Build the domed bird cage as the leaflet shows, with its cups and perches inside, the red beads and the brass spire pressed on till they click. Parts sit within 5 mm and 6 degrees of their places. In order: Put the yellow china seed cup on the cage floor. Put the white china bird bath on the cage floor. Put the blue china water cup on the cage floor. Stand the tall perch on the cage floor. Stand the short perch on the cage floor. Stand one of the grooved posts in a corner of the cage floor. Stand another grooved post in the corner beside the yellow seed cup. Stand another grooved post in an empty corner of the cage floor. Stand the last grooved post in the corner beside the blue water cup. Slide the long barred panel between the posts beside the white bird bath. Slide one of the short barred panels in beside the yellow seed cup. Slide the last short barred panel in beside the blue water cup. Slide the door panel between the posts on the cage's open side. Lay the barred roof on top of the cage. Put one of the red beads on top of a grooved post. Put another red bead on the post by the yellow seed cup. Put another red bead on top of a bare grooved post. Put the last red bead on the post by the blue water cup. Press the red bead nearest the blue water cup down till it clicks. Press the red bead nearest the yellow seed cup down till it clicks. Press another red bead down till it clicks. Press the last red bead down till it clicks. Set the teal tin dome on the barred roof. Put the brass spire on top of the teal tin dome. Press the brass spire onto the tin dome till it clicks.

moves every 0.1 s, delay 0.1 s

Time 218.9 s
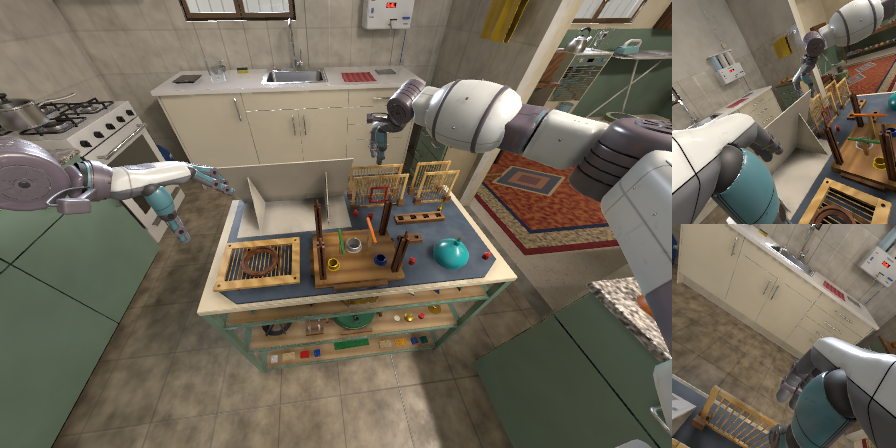C546 R540606443500600500488500599031t521532653i530583655m506584654e619546329 L425586344526595514455525415119t521514652i530370654m506370654e335539221 E486546

hold
R501511501
R501521501
R501525500499500500500
R500520500
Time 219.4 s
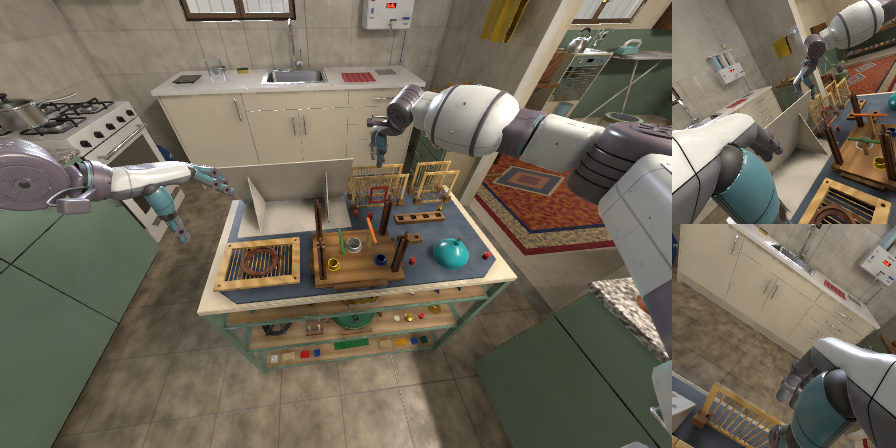C546 R540610443500600500488500599031t521532653i530583655m506584654e618548329 L425586345526595514455525415119t521514652i530370654m506370654e335539221 E486546

R500512500
hold
hold
hold
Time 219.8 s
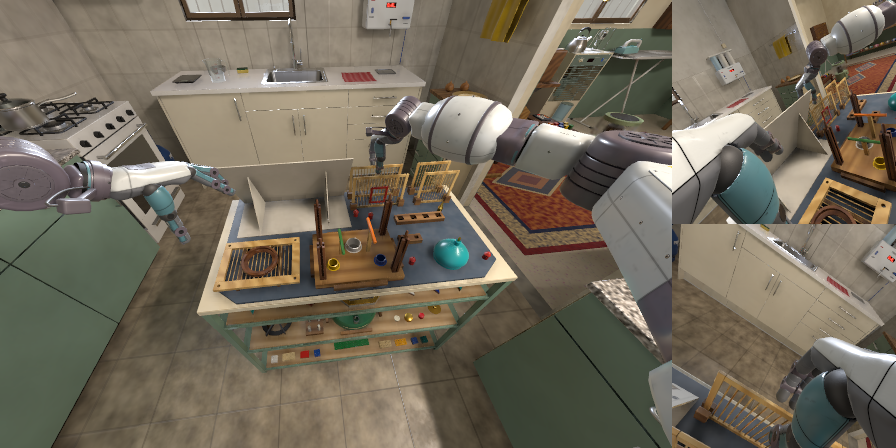C546 R540616443500600500488500599031t521532653i530583655m506584654e618551329 L425586344526595514455525415119t521514652i530370654m506370654e335539220 E486546

Rt500502500i500497500m500499500
Rt500505500i500494500m500496500
Ri500494500
R500500500t500505500i500494500m500496500
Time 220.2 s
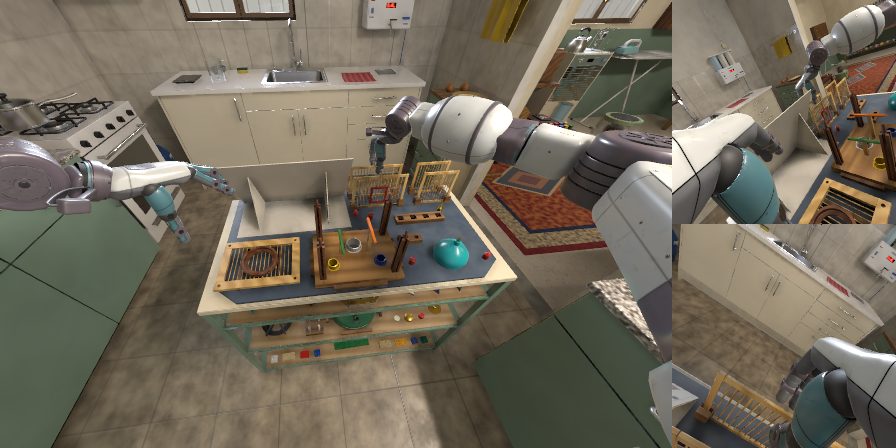C546 R540616443500600500488500599027t521534653i530581655m506582654e618551329 L425586344526595514455525415119t521514652i530370654m506370654e335539220 E486546

Rt500504500i500494500m500496500
Rt500504500i500494500m500496500
Rt500504500i500493499m500496500
Rt500505500i500493499m500496500
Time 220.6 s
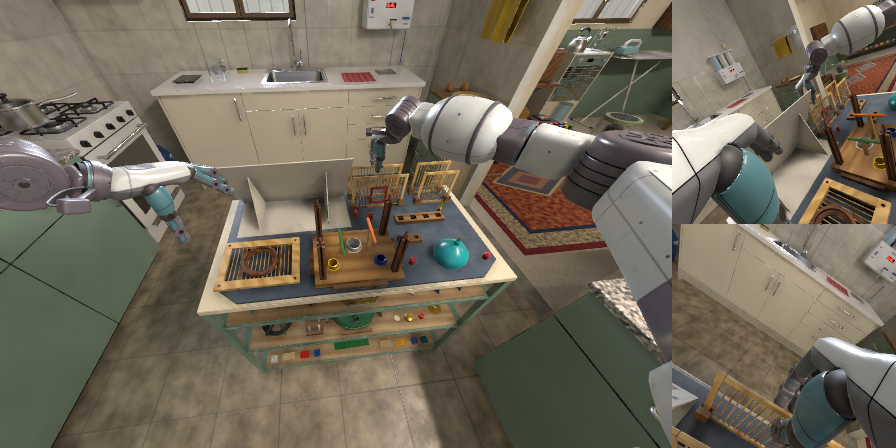C546 R540616443500600500488500599015t521540653i530573655m506577654e618551329 L425586344526595514455525415119t521514652i530370654m506370654e335539221 E486546

Rt500505500i500494500m500496500
Rt500505500m500495500
Rt500500499i500501500m500495500
Rt500499499m500495500
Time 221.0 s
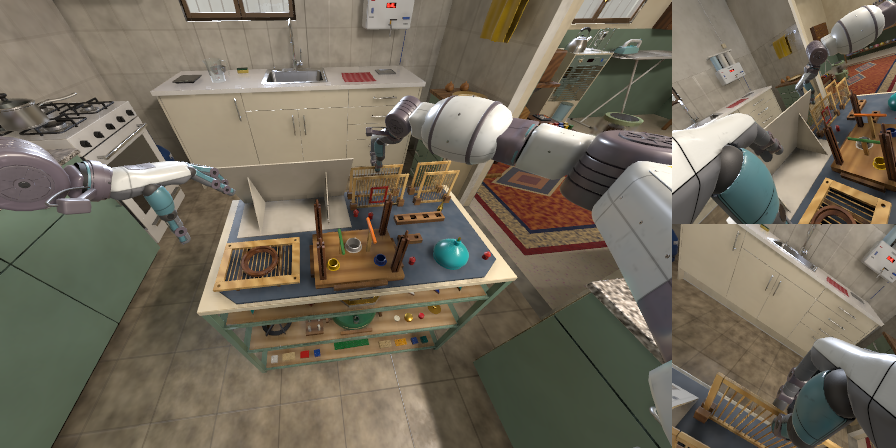C546 R540616443500600500488500599005t521544654i530567655m506572654e618551329 L425586344526595514455525415119t521514652i530370654m506370654e335539221 E486546

Rm500495500
Rt500502500i499497499m499500500
Rt500506499i499495499m500500499
Rt501510498i499493498m500499499
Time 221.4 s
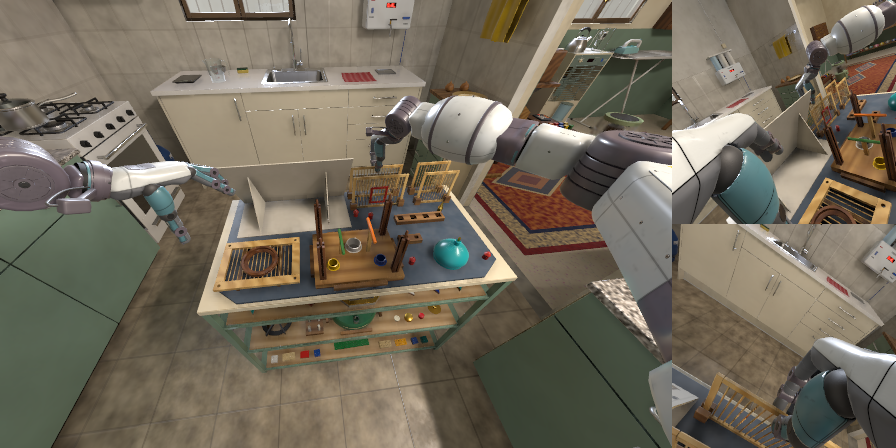C546 R540616443500600500488500599004t521543653i530567655m506567655e618551329 L425586344526595514455525415119t521514652i530370654m506370654e335539220 E486546

R500498500t501511497i500493498m500498499
R500489500i500492497m500497499e501492500
R500479500t501510497e501488500
R500475500e501489500
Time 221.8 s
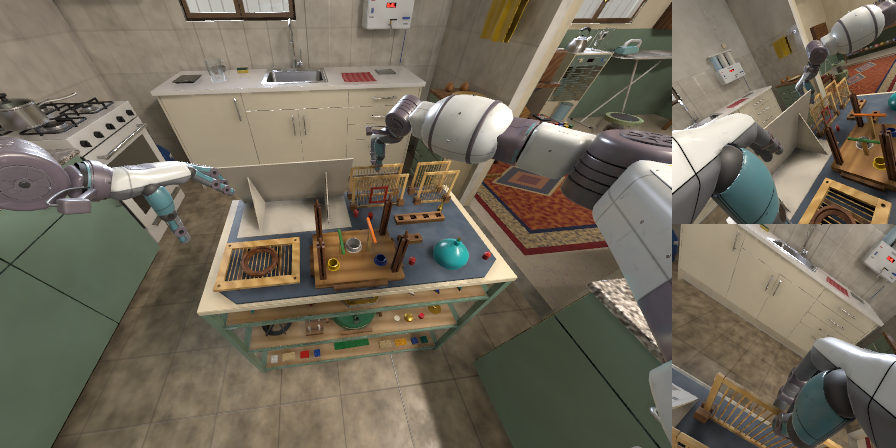C546 R540614443500600500488500599001t521545653i530566655m506567654e618550329 L425586344526595514455525415119t521514652i530370654m506370654e335539220 E486546

R500478500e501491500
R500487500
hold
hold
